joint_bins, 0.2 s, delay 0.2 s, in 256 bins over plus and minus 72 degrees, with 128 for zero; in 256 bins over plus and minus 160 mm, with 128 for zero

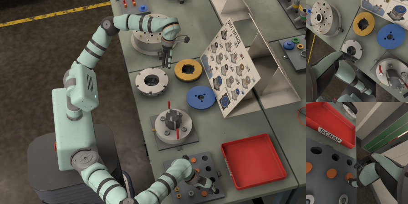R joints 111 92 -106 114 -137 74 -116, 542 -375 941, 0 1 -100, 88 -48 0, 33, tips 13 16 104, 18 62 105, 4 62 105. L joints 138 59 -111 70 -86 129 -111, 522 168 1148, -26 -68 -69, 4 -72 69, 81, tips 13 11 103, 18 -89 104, 3 -90 105. Torso joints 181. Base. Camera 281 -1041 2545, 8 59 -80, 97 -22 -7

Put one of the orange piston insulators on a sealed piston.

128 128 128 128 128 128 128 106 128 128 128 128 128 128 128 128 128 128 128 128 128 128 128 128 255 128 128 128 128 128 128 128 128 128 128 128 128 128
